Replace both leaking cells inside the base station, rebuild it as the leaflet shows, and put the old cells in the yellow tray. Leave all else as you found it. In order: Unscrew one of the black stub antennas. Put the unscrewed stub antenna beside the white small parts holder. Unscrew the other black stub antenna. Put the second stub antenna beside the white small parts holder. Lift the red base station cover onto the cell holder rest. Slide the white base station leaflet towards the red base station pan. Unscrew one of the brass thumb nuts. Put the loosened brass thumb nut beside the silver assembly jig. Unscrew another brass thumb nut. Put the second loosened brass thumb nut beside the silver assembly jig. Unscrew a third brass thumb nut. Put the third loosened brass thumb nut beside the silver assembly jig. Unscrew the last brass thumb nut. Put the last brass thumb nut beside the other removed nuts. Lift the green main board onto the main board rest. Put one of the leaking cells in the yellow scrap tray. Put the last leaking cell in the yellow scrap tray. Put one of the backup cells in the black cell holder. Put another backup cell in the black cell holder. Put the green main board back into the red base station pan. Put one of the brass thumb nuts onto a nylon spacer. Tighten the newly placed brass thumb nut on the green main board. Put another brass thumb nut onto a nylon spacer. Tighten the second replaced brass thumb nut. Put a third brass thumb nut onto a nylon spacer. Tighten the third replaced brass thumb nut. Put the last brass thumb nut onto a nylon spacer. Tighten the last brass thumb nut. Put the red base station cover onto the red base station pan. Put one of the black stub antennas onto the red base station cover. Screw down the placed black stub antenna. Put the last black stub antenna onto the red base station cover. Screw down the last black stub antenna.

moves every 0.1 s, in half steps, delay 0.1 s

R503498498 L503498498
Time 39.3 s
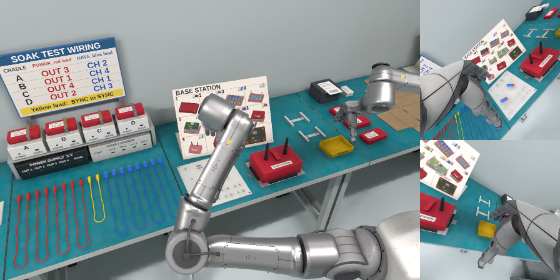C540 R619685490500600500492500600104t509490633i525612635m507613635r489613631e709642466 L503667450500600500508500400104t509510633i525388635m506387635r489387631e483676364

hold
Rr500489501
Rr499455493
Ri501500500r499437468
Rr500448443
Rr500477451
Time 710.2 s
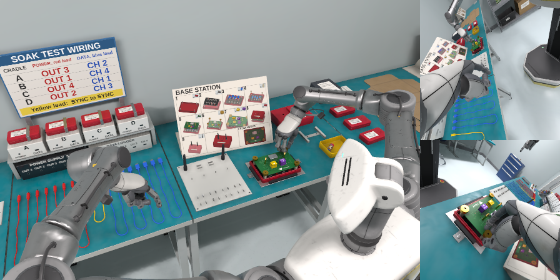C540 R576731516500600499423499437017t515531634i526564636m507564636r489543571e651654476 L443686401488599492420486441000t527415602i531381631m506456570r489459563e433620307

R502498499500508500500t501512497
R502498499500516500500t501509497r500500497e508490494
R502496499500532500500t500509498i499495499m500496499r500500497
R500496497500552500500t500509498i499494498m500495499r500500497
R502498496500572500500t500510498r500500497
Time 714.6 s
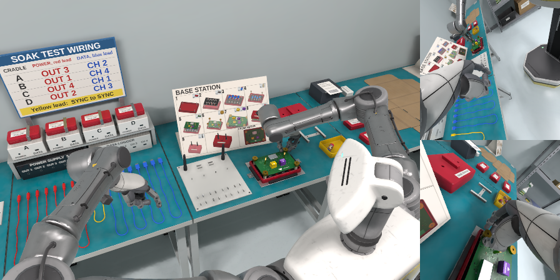C540 R576730516500600500590500544019t515532634i526566636m506566636r489547560e634653481 L443686401488599492420486441000t527415602i531381631m506456570r489459563e433620307

R503498498501392502500t499496500i500504500m500504500
R503498498501386502500t500498500i500503500
R503500498501386502500i500503500m500503500r500499502e595486467
R502500499500384503500t500501500r500498505
R502498499500384503500r500497507
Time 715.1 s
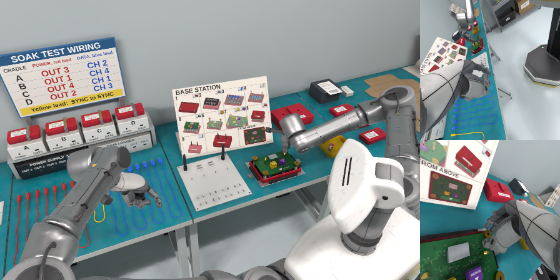C540 R576731516501600500512500599026t515529634i526571636m506571636r489546563e656649474 L443686401488599492420486441000t527415602i531381631m506456570r489459563e433620307

R504498499500384503500r500498507
R503498498500386503500r500499505e563478461
R503498498500388503500r500500503
R503496500500404503500r500500502e507458487
R501494502499428506500
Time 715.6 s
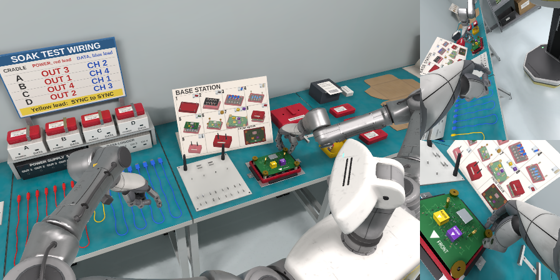C540 R576731515502600500424502565026t515529634i526571636m506571636r489544570e668643466 L443686401488599492420486441000t527415602i531381631m506456570r489459563e433620307

R501494502499444506500
R503496500500448503500
R504496502502450499500
R500496500502444499500e484520515
R498498497499438498500e492554519
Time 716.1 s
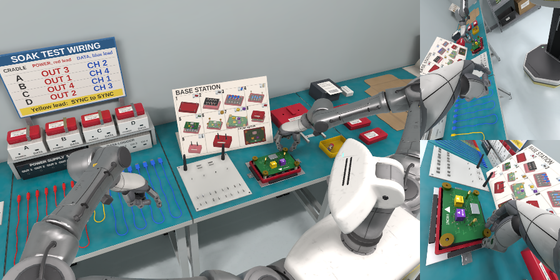C540 R576731516500600501402500521025t515530634i526571636m506571636r489543571e663637467 L443686401488599492420486441000t527415602i531381631m506456570r489459563e433620307

R499498496497436500500
R500498497497424500500
R500498497497406500500
R499498496497406500500
R499498496497430500500
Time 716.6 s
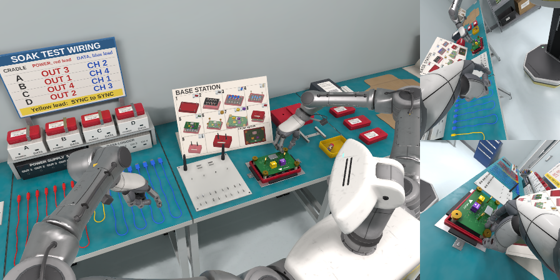C540 R576730516499600500413499451025t515530634i526571636m506571636r489543571e655651474 L443686401488599492420486441000t527415602i531381631m506456570r489459563e433620307

R500498497499460498500
R503498498
hold
R503498500499500498500
hold
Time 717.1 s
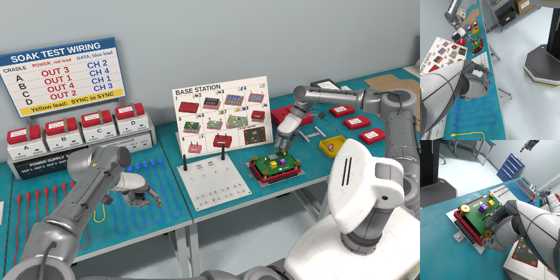C540 R576730516500600499423499437025t515530634i526571636m506571636r489543571e651653476 L443686401488599492420486441000t527415602i531381631m506456570r489459563e433620307

hold
hold
R502498496
Rt500502500i500497500m500497500
R502500496t501505500i500494500m500494500
hold
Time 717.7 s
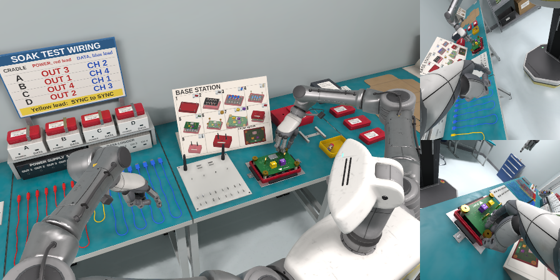C540 R576730516500600499423499436023t515531634i526570636m506570636r489543571e651653476 L443686401488599492420486441000t527415602i531381631m506456570r489459563e433620307

R502500499t501504500i499494499m500494499
R502500499t500499500i500494500m500499499
Rt500501500i500499500m500498499
R502500499502502499500t501507498i499497499m500496498r500500499
Rt501513497i498496498m500494498r500500497
